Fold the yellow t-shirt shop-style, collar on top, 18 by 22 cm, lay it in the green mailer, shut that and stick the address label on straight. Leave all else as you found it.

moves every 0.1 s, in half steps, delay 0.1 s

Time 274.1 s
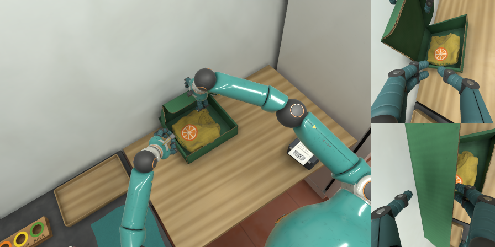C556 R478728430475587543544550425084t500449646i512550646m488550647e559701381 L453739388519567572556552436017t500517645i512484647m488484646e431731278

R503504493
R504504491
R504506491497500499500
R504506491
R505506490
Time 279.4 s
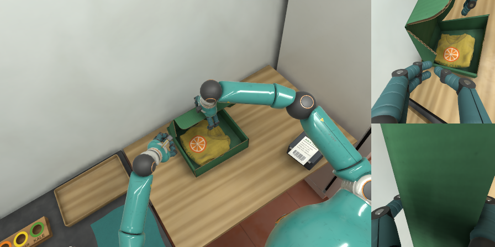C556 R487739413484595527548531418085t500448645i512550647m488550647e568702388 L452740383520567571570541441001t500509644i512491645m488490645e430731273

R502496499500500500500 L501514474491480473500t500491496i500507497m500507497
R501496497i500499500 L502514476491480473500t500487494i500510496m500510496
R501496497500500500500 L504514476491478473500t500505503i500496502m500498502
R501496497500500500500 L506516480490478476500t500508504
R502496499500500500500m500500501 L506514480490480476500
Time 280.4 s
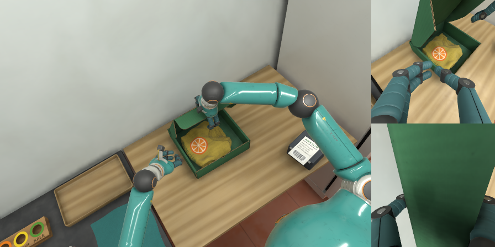C556 R487737413483594530547534419080t500453646i512550647m488551647e569700389 L455749372526568568596491473004t500511646i512490646m488490647e430730260

R501496497501500502500t500502500 L513520483492478475500
R502496499t500501500 L517520485494476478500
R502496499503500501500t500499500 L522520487493474481500
R502496499i500501500 L526522489493474481500
R502496499t500497500 L530524491494474478500
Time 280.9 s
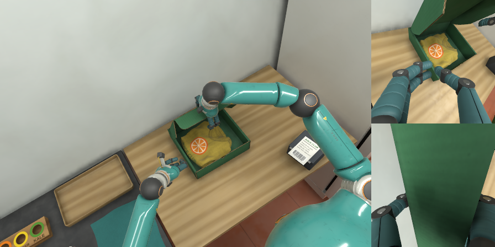C556 R487736412482593531547536420080t500453646i512550647m488551647e570700389 L460754368524568569595470496004t500511646i512490646m488490647e430729255

R502496499501502502500t500496500 L534526494494474478500
L539526495495474480500
R500496500503500501500 L543528497493474481500
R500496500 L543528502493474481500e498504520
R500496500503500501500 L543528502494474478500
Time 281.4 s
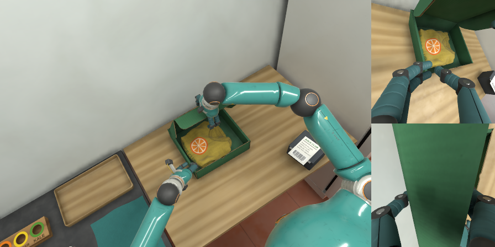C556 R488735412481593533546538420084t500449646i512550647m488551647e571699389 L471762367519568571586453521004t500511646i512490646m488490647e430730257

R502498499 L543526505494474478500
R502496499501500502500 L543526505493474481500
R501496497501500502500 L541526506493474481500
L536526506495474480500
R499496498503500501500 L533524508495474480500
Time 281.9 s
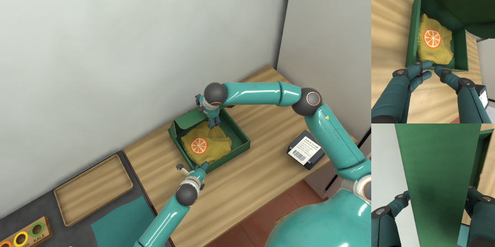C556 R488734412480592534546539420084t500449646i512550647m488551647e571698389 L482769368515569571568441543004t500511646i512490646m488490647e429736265

R500496500 L530522507496476482500
R502496499503500501500 L529522508495480484500
R502496499 L530524507496482486500
R502496499501500502500 L529524508499482487500
R502496499501500502500 L526522508499482487500
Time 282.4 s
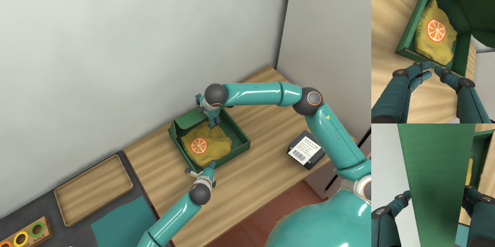C556 R488733412480591536545541421084t500449646i512550647m488551647e572698389 L489775370512569571549434557004t500511646i512490646m488490647e430744275

R499496498 L526522508496484486500
R499496498503500501500 L527522509496484486500
R502496499 L527522509497484488500e508524533
R503496501503500501500 L527520509497482488500
R502496499 L525520511497482488500
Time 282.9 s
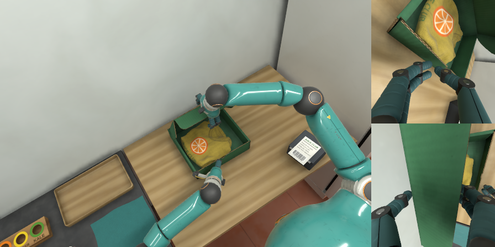C556 R488732411479590538545543422084t500449646i512550647m488551647e573697389 L497781372509570571531430565004t500511646i512490646m488490647e433751285

R499496498501500502500 L523520512499482487500
R499496498501502502500 L522520510499484487500
R502496499 L522520510497484488500
R502498499503500501500 L521518511497484488500
R500498500 L518514510499488491500
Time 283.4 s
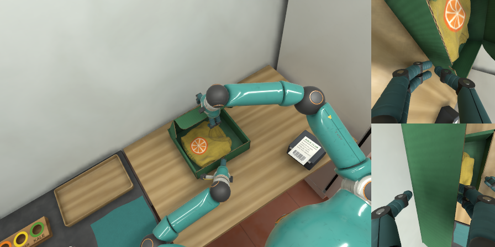C556 R488731411478589539544545422084t500449646i512550647m488551647e573696389 L503786375507571570511429570004t500511646i512490646m488490647e437760293

R500498500 L511510507499492494500
L507506503500496496500
hold
L500500500500500500500
hold
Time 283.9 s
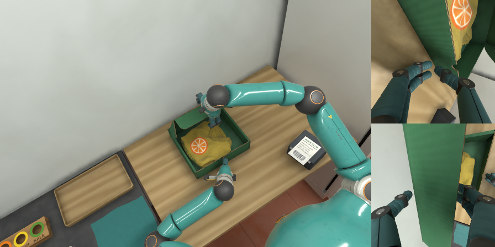C556 R488730411478589540544545423084t500449646i512550647m488551647e573696389 L504787376506571570506429570004t500511646i512490646m488490647e439762295

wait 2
L499500505
L495500510
L493500511
L494498509
L494498509
